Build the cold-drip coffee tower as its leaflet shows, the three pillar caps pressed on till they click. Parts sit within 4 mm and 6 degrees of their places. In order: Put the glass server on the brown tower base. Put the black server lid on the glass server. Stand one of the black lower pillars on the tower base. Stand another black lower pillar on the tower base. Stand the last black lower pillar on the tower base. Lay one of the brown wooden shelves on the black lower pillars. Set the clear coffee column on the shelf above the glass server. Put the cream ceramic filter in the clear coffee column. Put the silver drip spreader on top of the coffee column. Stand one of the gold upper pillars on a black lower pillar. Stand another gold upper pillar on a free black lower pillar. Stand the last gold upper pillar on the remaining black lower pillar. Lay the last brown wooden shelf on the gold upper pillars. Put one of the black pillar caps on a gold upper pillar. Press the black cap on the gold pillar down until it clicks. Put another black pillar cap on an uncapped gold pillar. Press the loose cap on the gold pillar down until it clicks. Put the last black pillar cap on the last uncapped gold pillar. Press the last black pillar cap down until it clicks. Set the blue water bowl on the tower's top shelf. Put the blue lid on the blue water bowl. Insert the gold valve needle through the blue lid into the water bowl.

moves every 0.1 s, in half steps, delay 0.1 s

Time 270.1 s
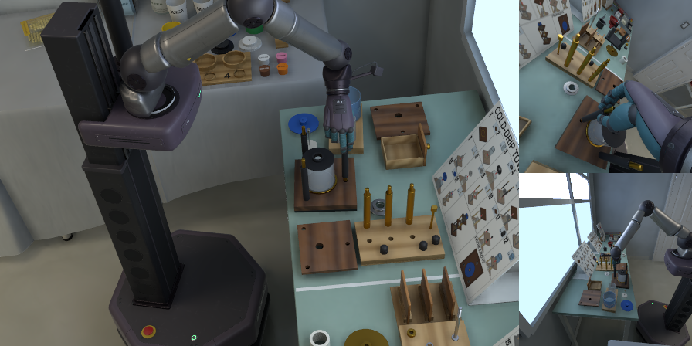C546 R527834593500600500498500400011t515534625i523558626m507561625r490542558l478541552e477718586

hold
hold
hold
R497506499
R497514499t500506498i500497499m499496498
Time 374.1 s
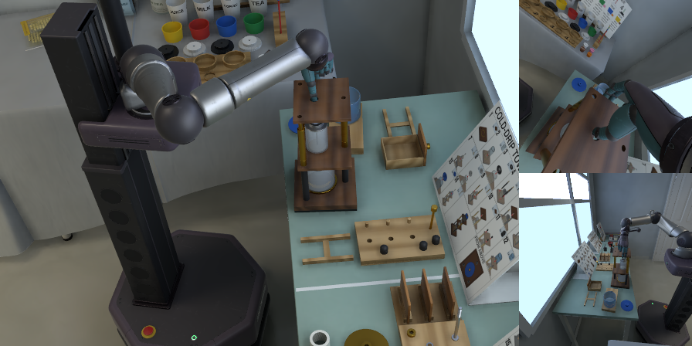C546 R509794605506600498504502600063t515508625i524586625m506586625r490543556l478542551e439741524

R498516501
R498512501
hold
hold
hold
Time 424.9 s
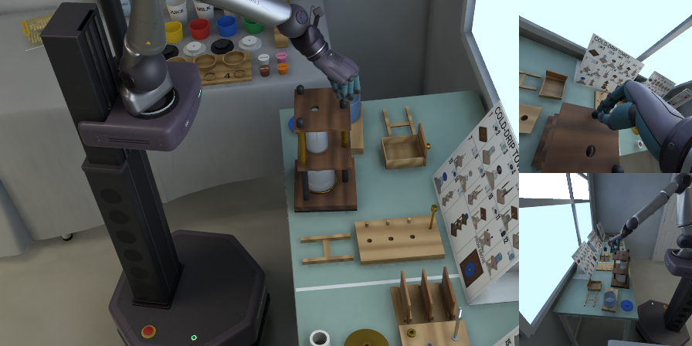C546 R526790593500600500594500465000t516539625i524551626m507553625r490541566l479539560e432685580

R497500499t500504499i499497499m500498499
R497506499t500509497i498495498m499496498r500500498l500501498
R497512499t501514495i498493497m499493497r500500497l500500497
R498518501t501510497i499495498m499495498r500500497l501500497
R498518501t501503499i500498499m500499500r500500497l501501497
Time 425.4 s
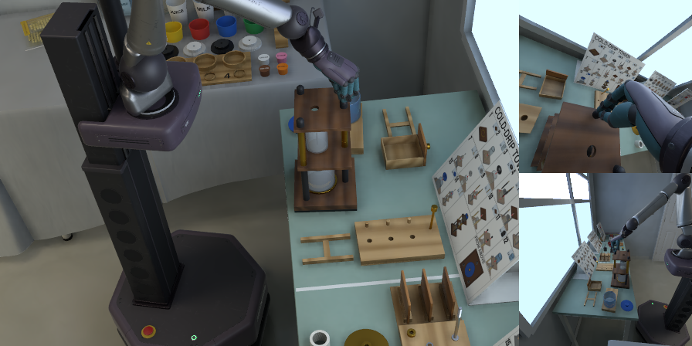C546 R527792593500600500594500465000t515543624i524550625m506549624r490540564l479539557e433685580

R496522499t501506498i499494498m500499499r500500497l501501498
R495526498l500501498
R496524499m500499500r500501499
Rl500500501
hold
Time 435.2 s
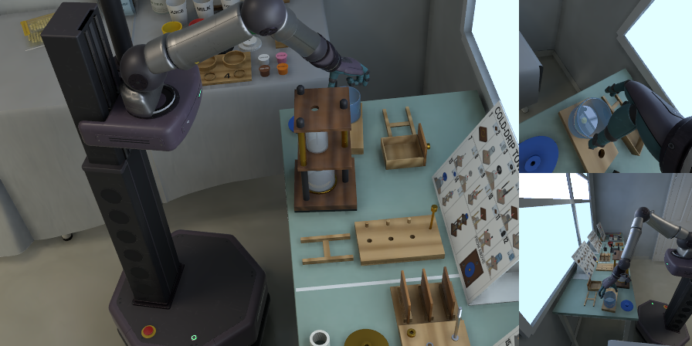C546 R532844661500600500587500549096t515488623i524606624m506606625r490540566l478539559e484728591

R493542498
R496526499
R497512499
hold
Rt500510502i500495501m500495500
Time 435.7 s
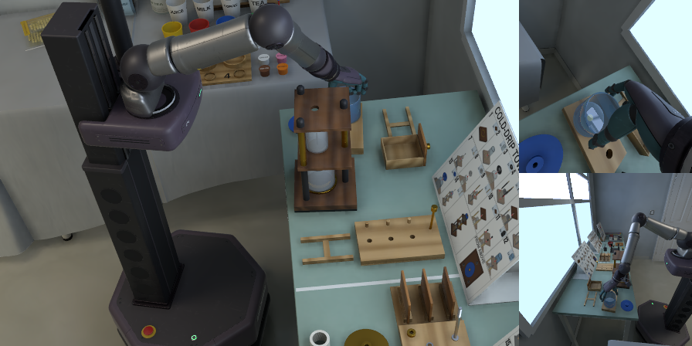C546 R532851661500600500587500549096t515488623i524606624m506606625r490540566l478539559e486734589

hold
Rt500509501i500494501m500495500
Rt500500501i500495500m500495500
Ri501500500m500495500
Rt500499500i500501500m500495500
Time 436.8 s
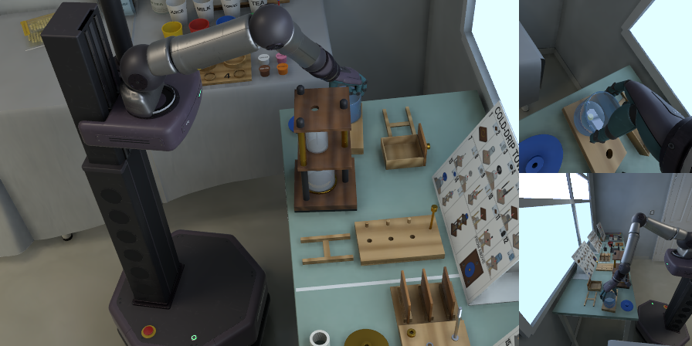C546 R532851661500600500587500549086t515497625i524598625m506598625r490540563l479539556e486735589

Rl500500498
Rr500500497l500500498
hold
Ri499490501r500501497l500501498
hold
R497490499
R497476499r499501499l500501499
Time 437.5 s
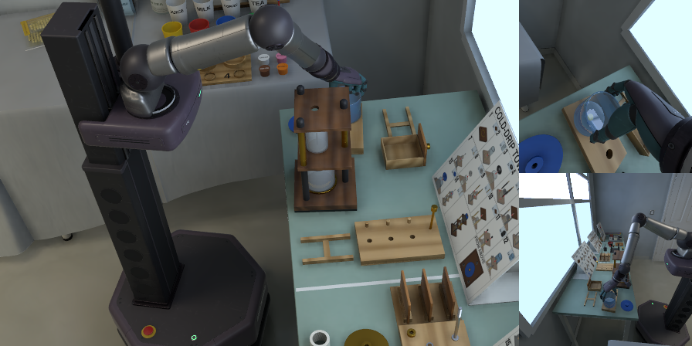C546 R532851661500600500587500549086t515497625i524597626m506598625r491541557l479540552e486734589

R497462499
R497454499
R496442495500498500500r500501499l500501499
R494426489500496500500
R492410477500490500500e447406512
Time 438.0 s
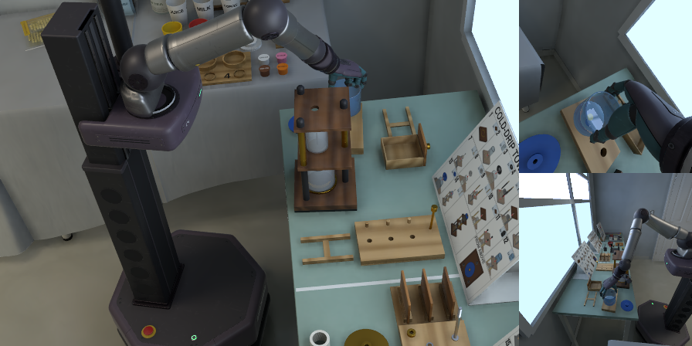C546 R532841661500600500587500550086t515497625i524598625m506598625r490542556l478542551e482725590

R485402463500482500500e428386525
R483402457500478500500e418384538
R485418463500482500500e431414522
R490436472500486500500e457458475
R491450475500488500500e480494431
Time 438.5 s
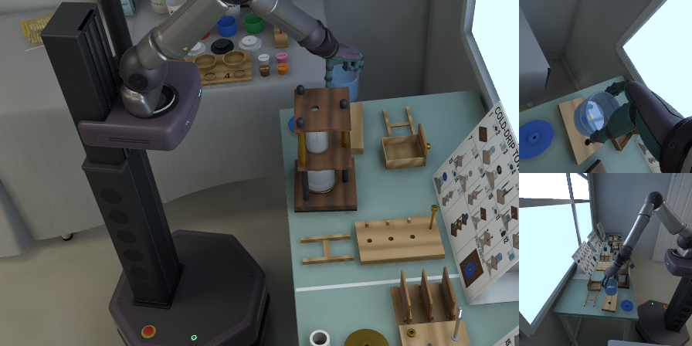C546 R529823654500600500580500560086t515497625i524598625m506598625r490542556l478542551e468705593

R489454476500488500500e489510408
R487450475501488502500e486512405
R484428467501482502500e474518384
R480406456500476500500e461528361
R478386444502472499500
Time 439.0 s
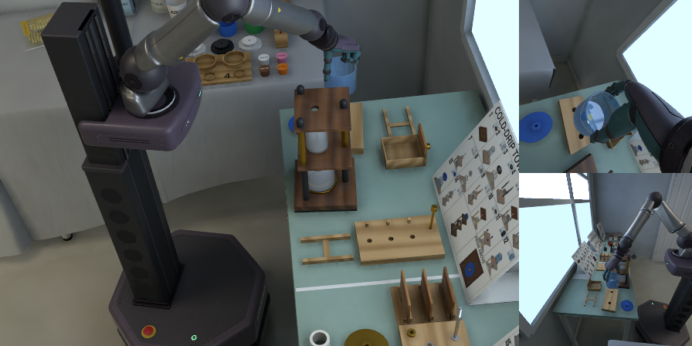C546 R527810648500600499573501569086t515497625i524598625m506598625r490542556l478542551e463707571

R479378440502470499500
R479376440502470499500
R478380438500468500500
R475386430501468502500e451544416
R473394423501468502500e454546423
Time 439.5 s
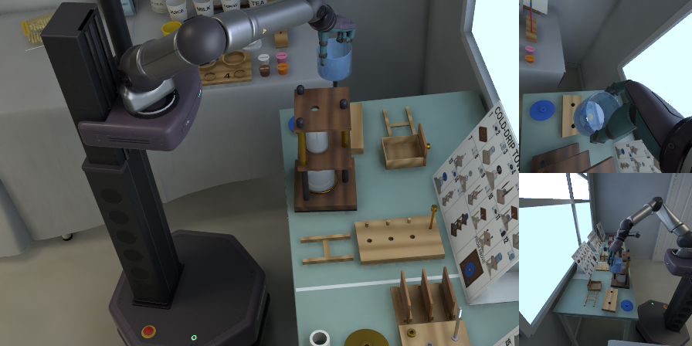C546 R522785635501600500556500583086t515497625i524598625m506598625r490542556l478542551e450714547

R468408410501466502500e452550426
R464426398500466500500e450548431
R459452385500466500500e447554434
R457472379500468500500e446556438
R459490383499470503500e449554446
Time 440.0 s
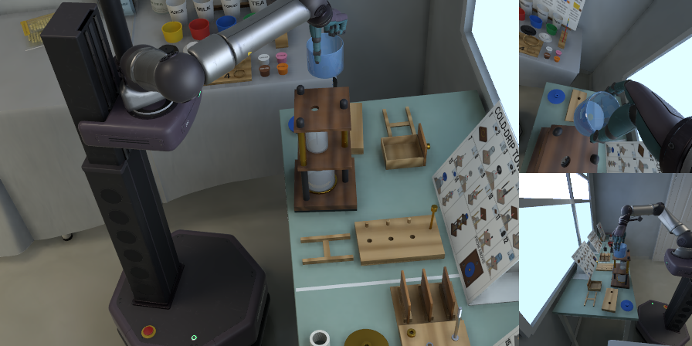C546 R515771613501600500534499594086t515497625i524598625m506598625r490542556l478542551e439725531

R462498393499474503500e457548456
R469508413499480503500
R477516436499486503500
R486524460498492501500t501517501i498490501m501490500r500501500
R493528479
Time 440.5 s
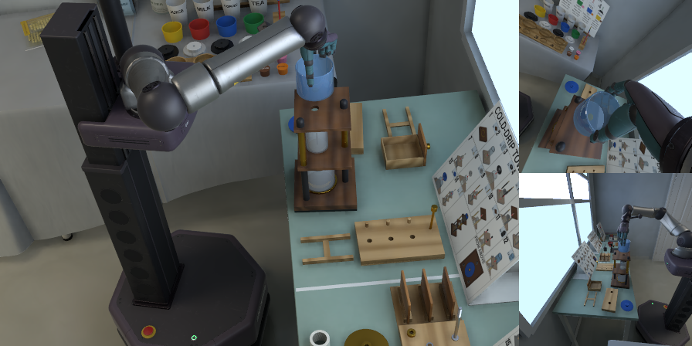C546 R509772595500600500520500598086t515497625i524598625m506598625r490542556l478542551e431733524

R495520491498498501500
hold
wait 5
R499498503
hold
hold
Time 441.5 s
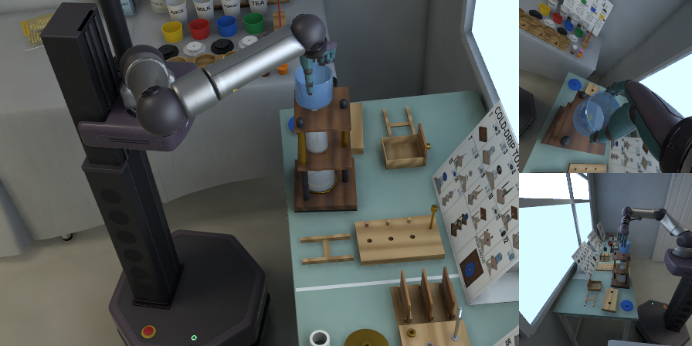C546 R509775594500600500519500598086t515496625i524597625m506597625r490543556l478542551e431734524

hold
R496498501
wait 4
R496502499502500495500
R495506498503500490500
R495512498
R496514499
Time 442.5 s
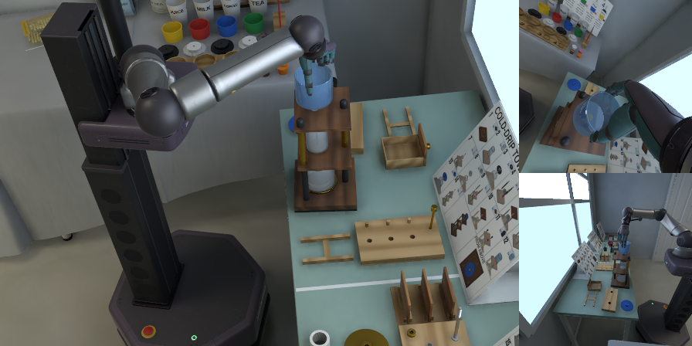C546 R508776594503600501519499598086t515496625i524597625m506597625r490543556l478542551e429735522

R496518501501500497500
R498518501
R498512501
hold
hold
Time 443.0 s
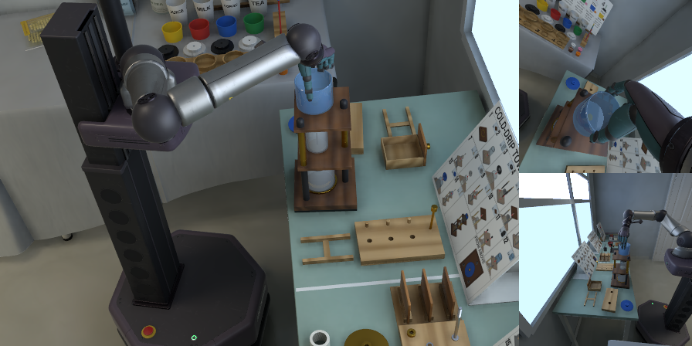C546 R508780594505600501519498598086t515496625i524597625m506597625r490543556l478542551e428737522

hold
R497506503498500501500t499517502
R499516503
R499520503496500501500
R498518501t500513502i499493501m500493500
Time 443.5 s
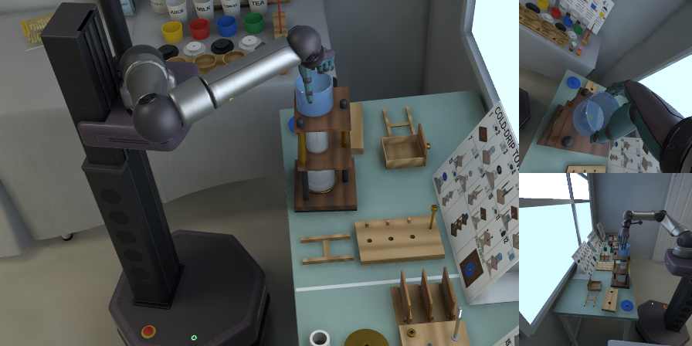C546 R508782594504600500519499598086t515496625i524597625m506597625r490543556l478542551e429737522

Rt500504501i500498501m500498500
Rt500499500i500501500m500501500
Rt500497500i500503500m500503500
R498500501t501496499i500504500m500505500
Rt501494499i500508499m500509500r500499502l500498504
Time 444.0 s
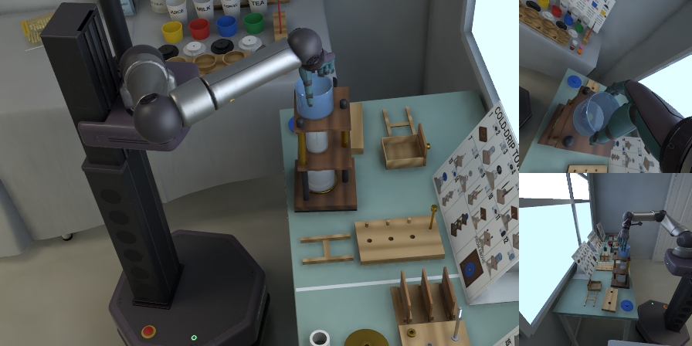C546 R508784594504600500519500598094t514492624i524601625m506600625r490543556l478542551e429737522

Rt501495498i500505499m500506500r500498506l500499503
Rt500497499r500499504l501498506
hold
Rr500500502l500500503
Rl500500502
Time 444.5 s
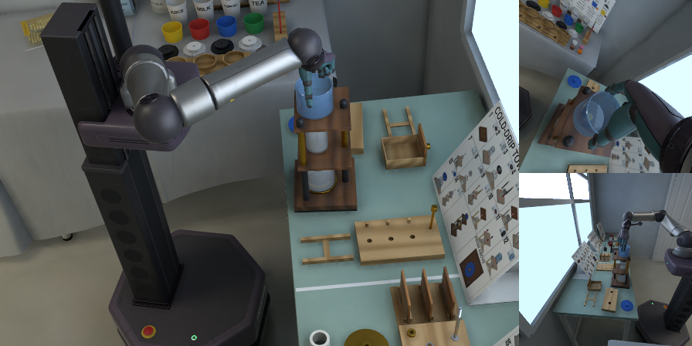C546 R508784594504600500519500598096t515487623i524606624m506606625r490541562l478540557e429737522

Rr500500502l500500502
Rr500500502
Rr500500502
Rr500500502l501500501
hold
Rr500499501
Rr500499501
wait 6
R494476502e500500500
R489454504t500511502i500495501m500494500e494488502
R470438511500506500500t500518502i500488501m500488500
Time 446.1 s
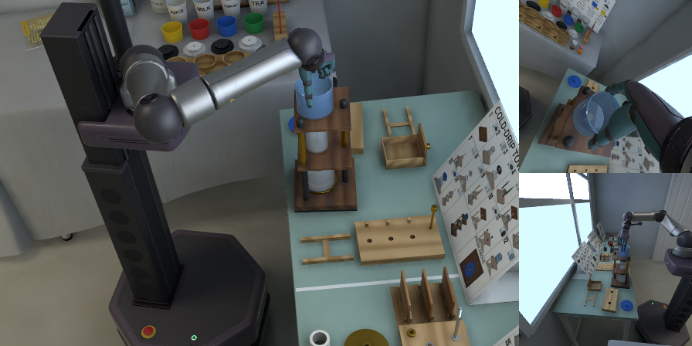C546 R508783594504600500519500598096t515487623i524606624m506606625r490540566l479539560e429737522

R446438521500510500500i500487501m500488500
R418446533501516502500t500511500i500489500m500489500
R400460542501520502500t500510500i500489500m500488500
R404486551501524502500t500513500i500489500m500488500
R419512558501526502500t500513500i500489500m500488500e432464511
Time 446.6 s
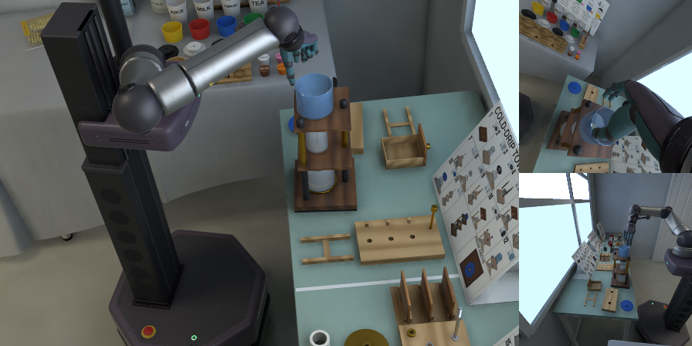C546 R494771600504600499529500596062t515510625i524586626m506587626r490540566l479539560e414727523

R447546567501528502500t500510500i500489500m500488500
R470574572501530502500t500499500i500496500m500495500
R491596575503528501500t500503499i500497499m500497499r500500499l500500499
R505608575503526501500t500503500i500495500m500495500r500500501l500499500
R515612573502526499500
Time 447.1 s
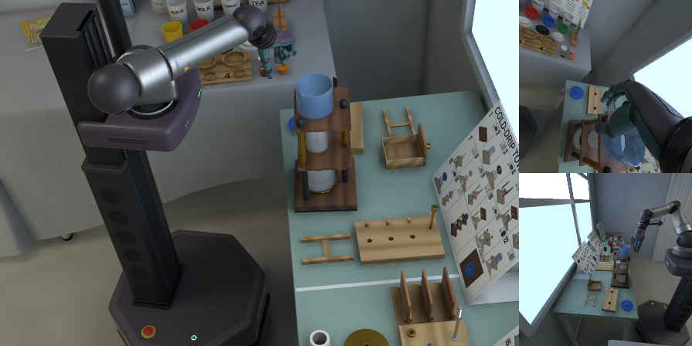C546 R485784614502600499548500588041t515520624i524575625m506575625r490540565l479539559e413716530

R520610569500524500500t500499500i500499500m500499500r500500501
R518598562500522500500t500508498i499496499m500497499r500500499l500501499
R516584552501518497500t500501500i500499500m500499500r500500499l500501500e587418626
R512574545501516497500e580422643
R511564538501514497500e571430657
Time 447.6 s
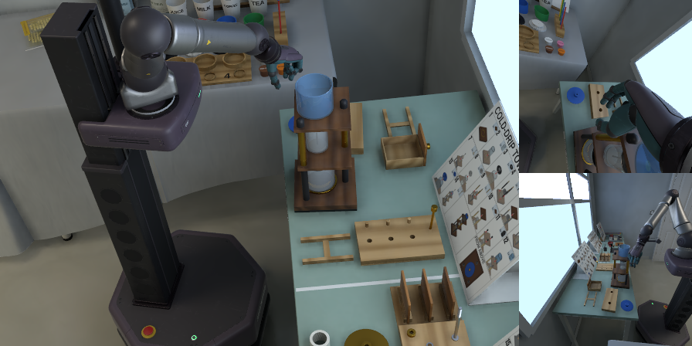C546 R489805628501600499562500578030t515525624i523570625m506570625r490540566l479539559e433697554

R508554535500512500500
R509546531499512498500
R510540528499510498500e545474639
R510542528501510497500e548494617
R512556534499514498500e562516603
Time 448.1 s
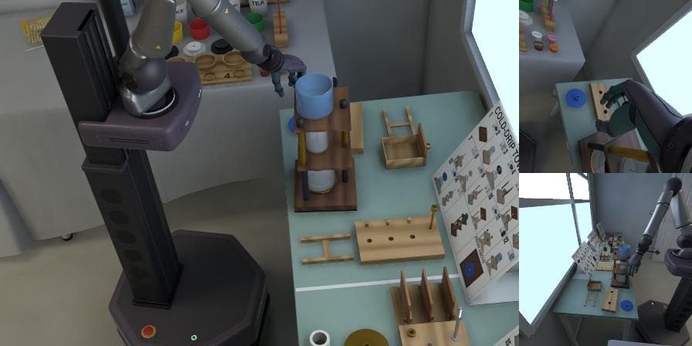C546 R491816635500600500568500573032t515523625i524570626m506570625r490540566l479539560e443689581

R515570541499516498500e576532607
R517584549497520499500
R517598555498522501500
R518606562498524501500
R517612566500524500500
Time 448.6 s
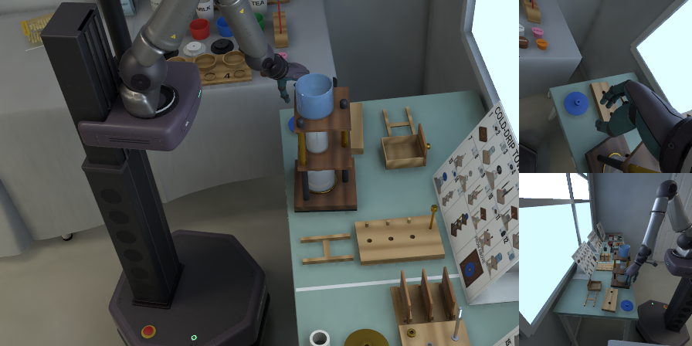C546 R495832644500600500577500564032t515523625i524570626m506570625r490540566l479539560e459696604

R516610564499522498500
R514606559499520498500
R510592545500518500500
R504574530
R501552515
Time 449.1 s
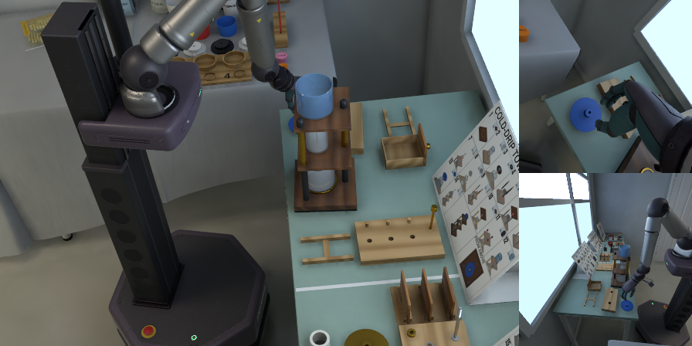C546 R499856658500600500586500550032t515523625i524570626m506570625r490540566l479539560e474719630

R500528506
hold
hold
hold
hold
hold
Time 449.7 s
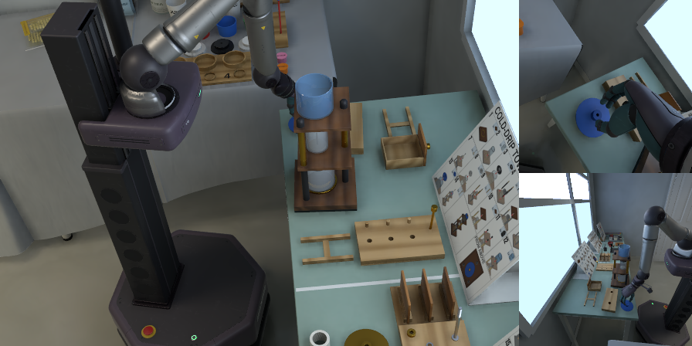C546 R500862660500600500587500549032t515523625i524570626m506570625r490540566l479539560e475723632

hold
R497498497
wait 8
R497514499
R497530499
R497538499
R497534499
R497520499
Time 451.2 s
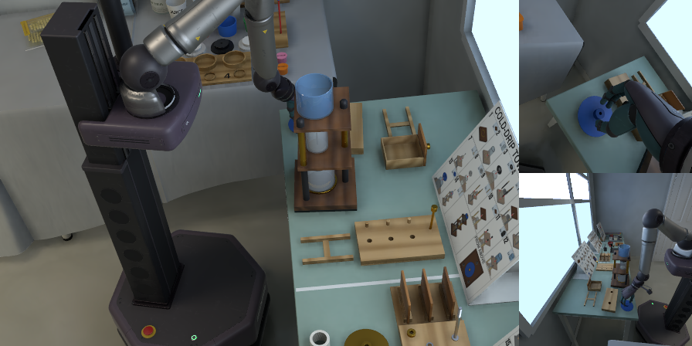C546 R500866660500600500587500549032t515523625i524570626m506570625r490540566l479539560e478728633

hold
hold
Rt500506500i500494500m500495500
hold
Ri500494500m500495500
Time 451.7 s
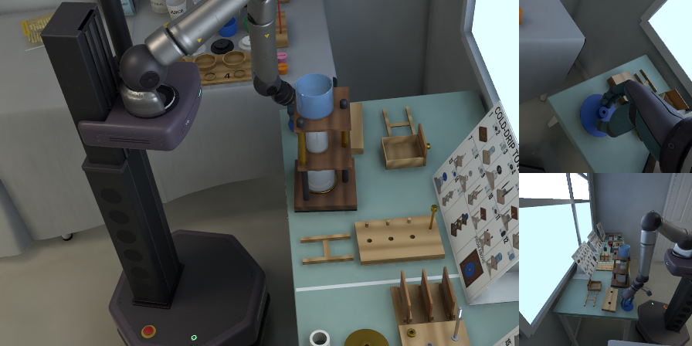C546 R499868659500600500587500549027t515526625i524567626m506568625r490540566l479539560e478729633

Rt500505500i500494500m500495500
Rt500505500i500494500m500495500
Rt500505500i500494500m500495500
Rt500503499i499498499m500498499
Rt501508497i499497498m500497498r500500499l500500499
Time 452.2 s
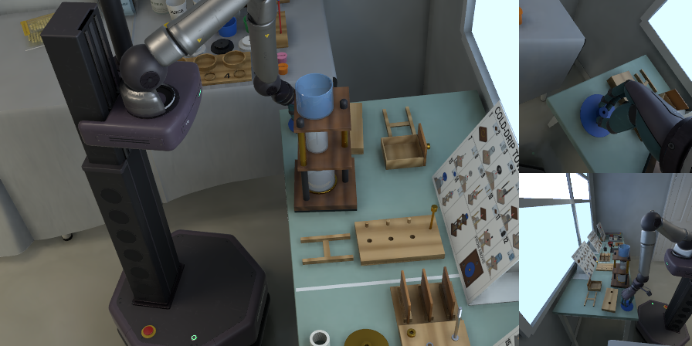C546 R499868660500600500587500549017t515530625i524561626m506562626r490540566l479539560e478729633

Rt501513496i499495498m500495497r500500497l500500497
Rt501513496l501500497
Rr500500497
Ri499494498r500500497l501501498
Rm500494498l500500498
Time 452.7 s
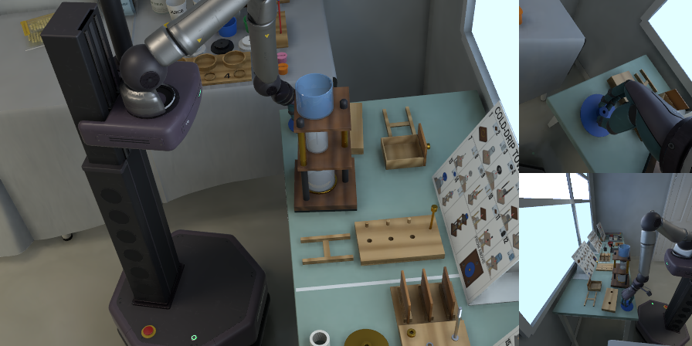C546 R499868659500600500587500549016t515531624i524561626m506563625r490540562l479540556e478729633

Rr500500497l500500498
Rr500500497l500500498
hold
Rr500501498l500501498
R499490498
R499474498
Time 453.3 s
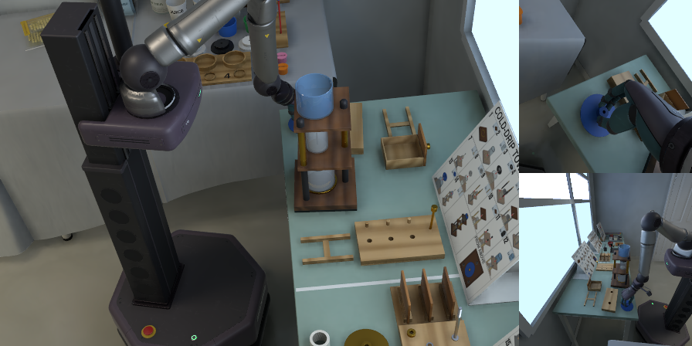C546 R499868659500600500587500549015t515531624i524561625m506563625r491541558l479541552e478729633

R498448494r499501499l500501499
R499422490
R501400478500496500500
R503384467500492500500r500501499l500500499
R504374458500490500500
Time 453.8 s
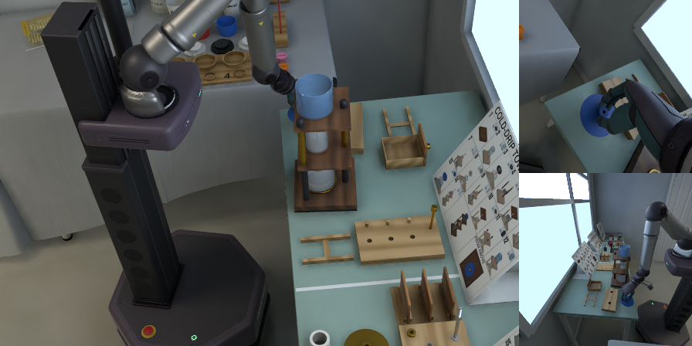C546 R500854658500600500587500550015t515531624i524561625m506563625r490542557l478542552e473718629

R505370454500490500500
R503370454500490500500
R503370454500490500500
R504374456500490500500
R504380458500490500500
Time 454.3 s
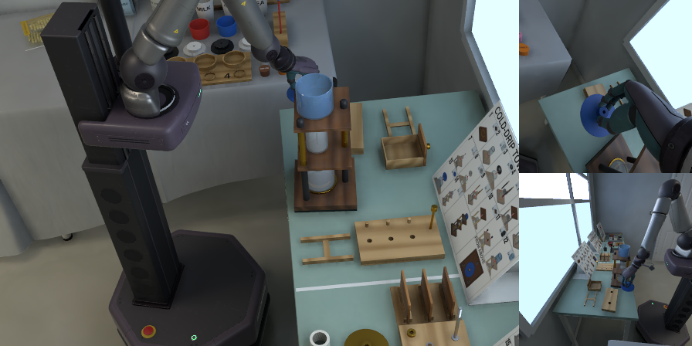C546 R501827648500600500583500556015t515531624i524561625m506563625r490542556l478542551e457695610

R504390458500490500500
R503398461500492500500
R504402463500492500500
R504402464500492500500e426488405
R505394460500492500500e419490421
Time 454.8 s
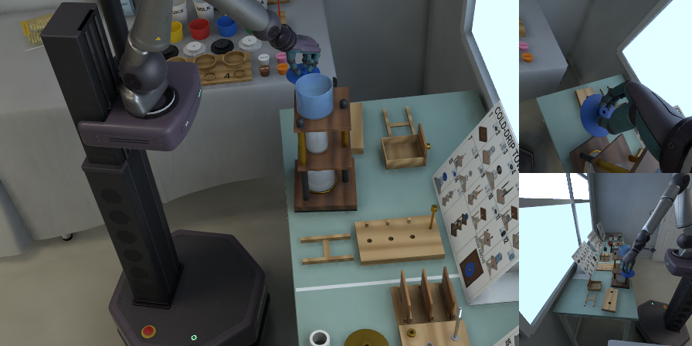C546 R502802639500600500578500562015t515531624i524561625m506563625r490542556l478542551e435685584

R504386458501492502500e412488442
R503380454503490501500e409490452
R505378447503488501500e414496456
R508384432502488499500e425506450
R512396413500488500500
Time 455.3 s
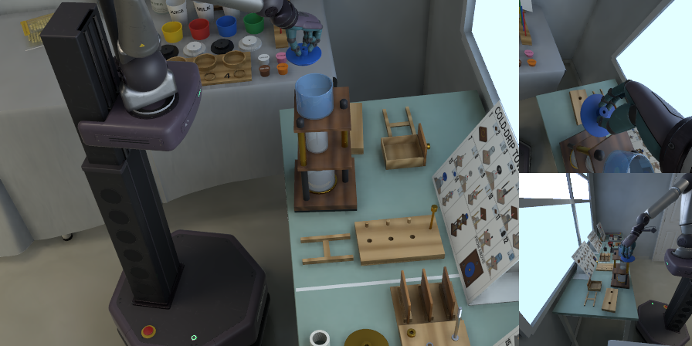C546 R503780630500600500574500567015t515531624i524561625m506563625r490542556l478542551e420683575

R513422393500488500500
R514448378501488502500
R517474373501488502500
R516492378501490502500
R511506400500492500500
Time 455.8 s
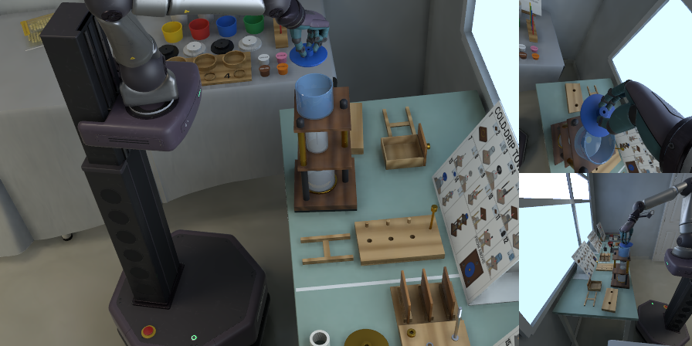C546 R507767604500600500567500574015t515531624i524561625m506563625r490542556l478542551e410690557

R508514427
R504522456
R502526476500498500500
R500520489
R499510496
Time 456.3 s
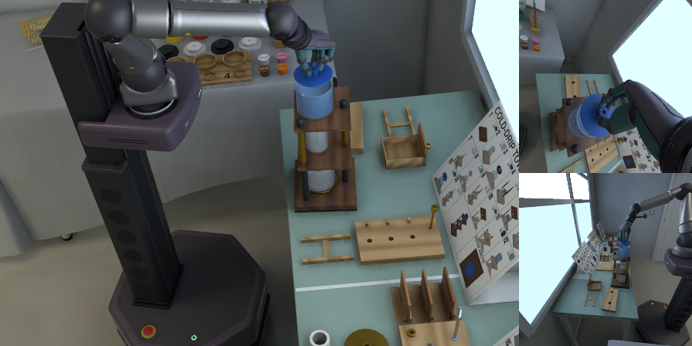C546 R509771594500600500565500576015t515531624i524561625m506563625r490542556l478542551e411695550

hold
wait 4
R497500503
hold
hold
R498498501
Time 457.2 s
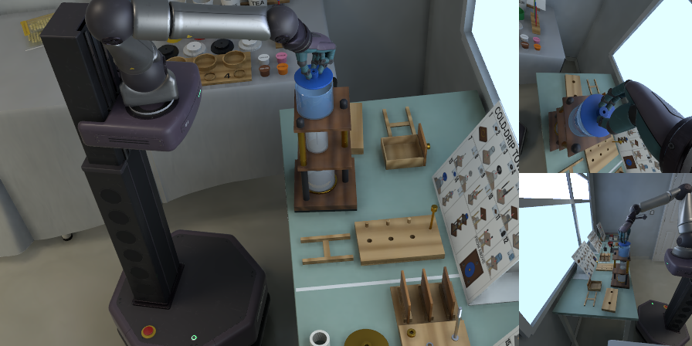C546 R509771594500600500565500576015t515531624i524561625m506563625r490542556l478542551e411695550

hold
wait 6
R497512499
R497524499
R497530499
R498526501
